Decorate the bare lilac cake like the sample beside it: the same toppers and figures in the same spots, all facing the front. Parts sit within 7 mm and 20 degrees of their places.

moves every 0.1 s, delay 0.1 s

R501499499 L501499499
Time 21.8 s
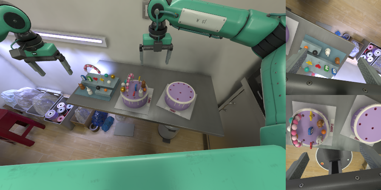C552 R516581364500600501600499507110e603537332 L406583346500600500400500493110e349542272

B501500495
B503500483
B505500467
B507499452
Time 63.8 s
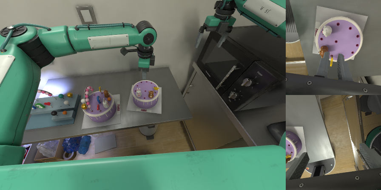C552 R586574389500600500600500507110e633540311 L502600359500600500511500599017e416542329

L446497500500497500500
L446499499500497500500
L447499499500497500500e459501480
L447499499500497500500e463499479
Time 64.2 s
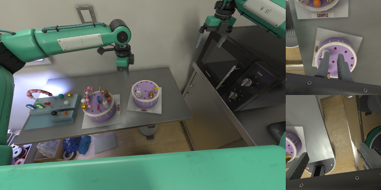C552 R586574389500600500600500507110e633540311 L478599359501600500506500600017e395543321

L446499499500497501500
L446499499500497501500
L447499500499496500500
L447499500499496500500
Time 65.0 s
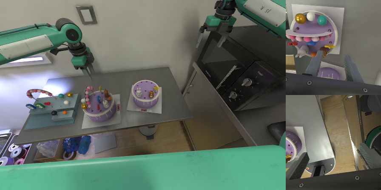C552 R586573389500600500600500507110e633540311 L428598360501600500494500600045e361545294

L447499500500497501500
L447499500500497500500e482502474
L448499499500497500500e484501475
L448498499500497500500e487502478
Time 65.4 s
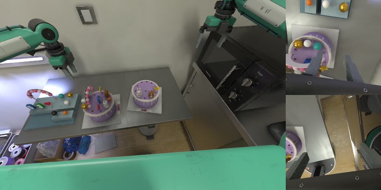C552 R586574389500600500600500507110e634540311 L408598361501600500490500600045e354547285

L448501499
L448503500500498501500
L450510500
L453519499
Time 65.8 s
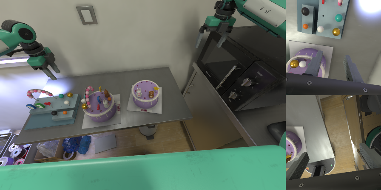C552 R586574389500600500600500507110e634540311 L384600361501600500487500599045e349549275

L461530499
L472540499e498510496
L484546499e500510501
L494549499e502511504
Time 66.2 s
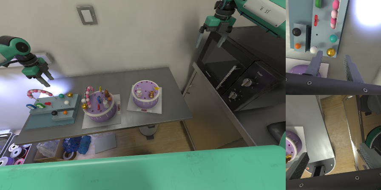C552 R586574389500600500600500507110e634540311 L369615361500600500487501599045e347553270

L499543499
L500531499
L501517499
L501506499
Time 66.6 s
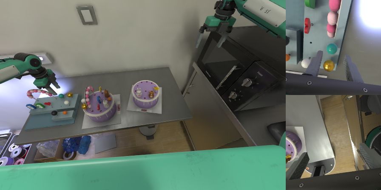C552 R586574389500600500600500507110e634540311 L368633361500600500487500599045e347558271

hold
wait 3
L501498499
L502498499
L502499499
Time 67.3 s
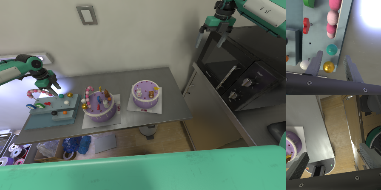C552 R586574389500600500600500507110e634540311 L368633362500600500487500599045e347558272

hold
hold
hold
L500505498
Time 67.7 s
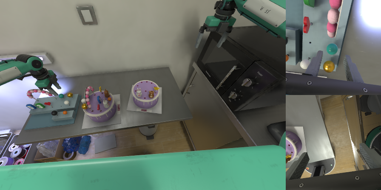C552 R586574389500600500600500507110e634540311 L368633362500600500487500599045e347558272

L500511498
L501518497
L501521496
L500518497
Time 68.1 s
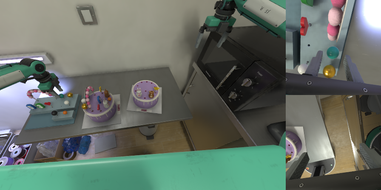C552 R586574389500600500600500507110e634540311 L369640361500600500486500599045e347560272

L500512498
L501506499
hold
hold
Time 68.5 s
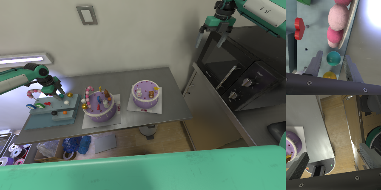C552 R586574389500600500600500507110e634540311 L369645361500600500487500599045e348562273

L500498499500500500476
hold
hold
hold
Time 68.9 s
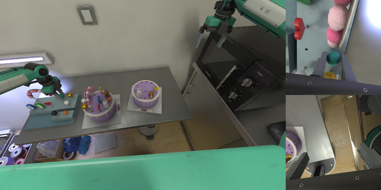C552 R586574389500600500600500507110e634540311 L368645361500600500487500599026e348562273

hold
hold
L501493499
L501485499
L501473499
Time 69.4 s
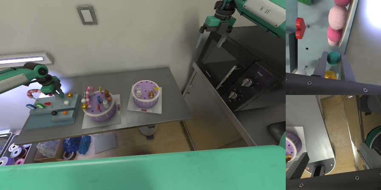C552 R586574389500600500600500507110e634540311 L369643360500600500486500599025e348562272

L501462499e498486497
L500453499
L500447500
L501445499
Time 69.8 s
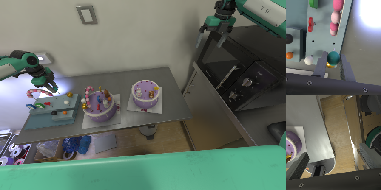C552 R586573389500600500600500507110e634540311 L368625361500600500487500599025e346556270

L501444499
L503445500e502484503
L507446500e503484505
L518451501e506485512
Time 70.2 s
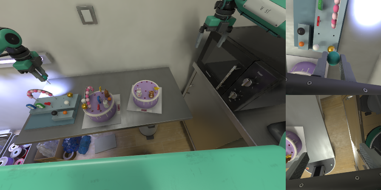C552 R586574389500600500600500507110e634540311 L369601361500600500487500599025e346551269

L530458503e508486515
L541468506e511488521
L549480506e513489524
L553491506500501500500
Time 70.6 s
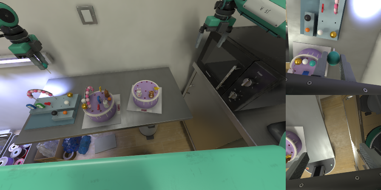C552 R586573389500600500600500507110e634540311 L384584363500600500487500599025e349544275

L554498506501502500500
L554502506500503500500
L554502506500503499500e520496530
L555502507500503499500e523494531
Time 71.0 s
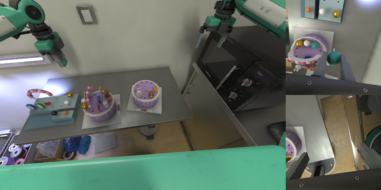C552 R586573389500600500600500507110e634540311 L408584365499600500490500600025e356542286

L554502506501504500500e525496531
L554502506501504500500e527497531
L553502506500504499500e529498531
L553502506500504499500e532498531
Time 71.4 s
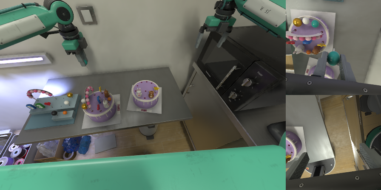C552 R586574389500600500600500507110e633540311 L432585368499600500496500600025e366540299

L553502506500504500500e535497530
L554502506500504500500
L554501506501504500500
L553502506501504500500
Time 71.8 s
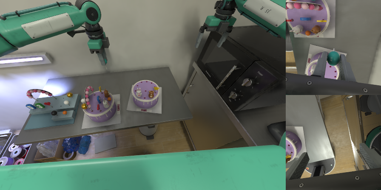C552 R586573389500600500600500507110e633540311 L456586371500600500502500600025e381538312

L552502506501504499500e542499524
L553502506500504499500e543498521
L553502506500503500500e546501520
L553503506501502500500e548502518
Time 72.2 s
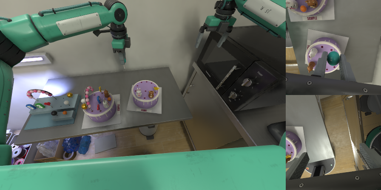C552 R586574389500600500600500507110e633540311 L480588375500600500508500600025e399537322

L552504506501502500500e549502515
L550509506e550505513
L549516506501501499500
L543525505501501499500
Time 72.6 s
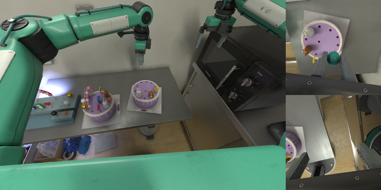C552 R586574389500600500600500507110e633540311 L503591378499600500510500599025e420538329

L535535504
L522544502e525524504
L511547500
L503537500
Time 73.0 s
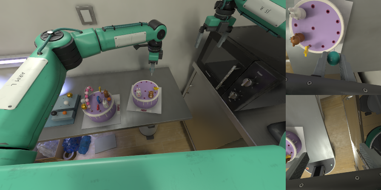C552 R586574389500600500600500507110e633540311 L517609379500600500511500599025e435547332

L499525499
L498511498
L499503498
hold
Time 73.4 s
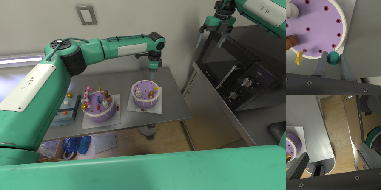C552 R586574389500600500600500507110e633540311 L518618379500600500511500599025e437554332

hold
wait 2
L498498499
L497498498
L498499498
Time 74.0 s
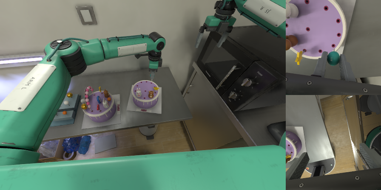C552 R586574389500600500600500507110e633540311 L518618379500600500511500599025e437554332

hold
hold
L499505498
L499511497
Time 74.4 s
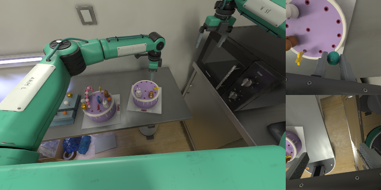C552 R586574389500600500600500507110e633540311 L518618379500600500511500599025e436554332

L499512498
L499510499
L499512499e507505501
L499514499
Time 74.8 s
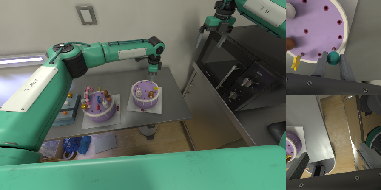C552 R586574389500600500600500507110e633540311 L518624379500600500511500599025e436557332

L499513499500501500500
L499511499
L499505499
L499501499
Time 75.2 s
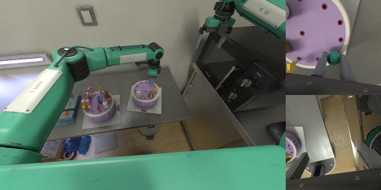C552 R586575389500600500600500507110e633541311 L518631379500600500512500599025e437561332

hold
hold
L499498499500500500517
hold
hold
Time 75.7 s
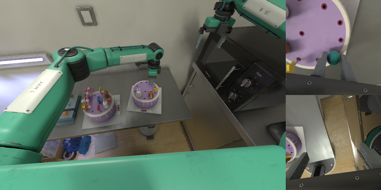C552 R586575389500600500600500507110e633541311 L518631379500600500512500599038e438561332

hold
L499497499
L499488499
L498477498
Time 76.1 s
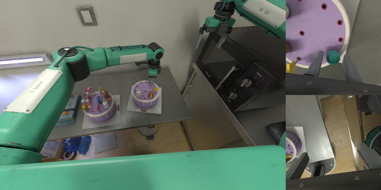C552 R586575389500600500600500507110e633541311 L518630379500600500512500599042e438560332

L493463497
L486453495e486475499
L473456492500499500500e473475497
L461465489e460482494
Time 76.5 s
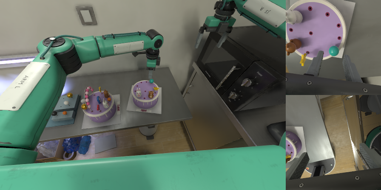C552 R586574389500600500600500507110e633540311 L513612378500600500512500599042e433551332

L452476487e454489492
L448485486499499500500e452492489
L446491486499497500500e451495486
L446495485500497500500e451498483
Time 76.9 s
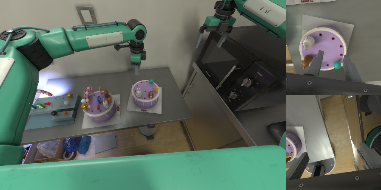C552 R586574389500600500600500507110e633540311 L489603372500600500509500600042e407544327

L445496485500497500500e453500481
L445496485499496500500e454501478
L445495485499495500500e457500476
L445496485499495500500e459501474
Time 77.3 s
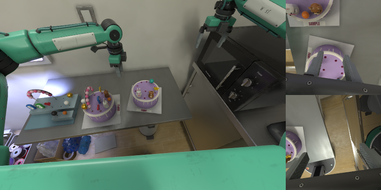C552 R586574389500600500600500507110e633540311 L468601367500600501504499600042e390543319

L446495486500496500500e461501472
L446495486500496500500e463501470
L446495485499495500500e465501468
L446496485499495500500
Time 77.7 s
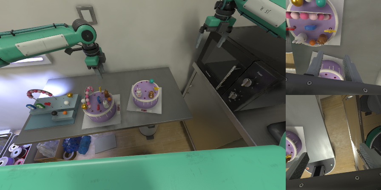C552 R586574389500600500600500507110e634540311 L444599361501600501497499600042e372544306

L446496486500496501500
L446495486500496501500
L447495485500496500500
L447495485500497500500e477501463
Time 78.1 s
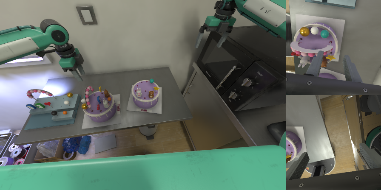C552 R586574389500600500600500507110e634540311 L420597356500600500490500600042e357545289

L447498486500498500500
L447504486500498500500
L450514487
L456525488499499501500
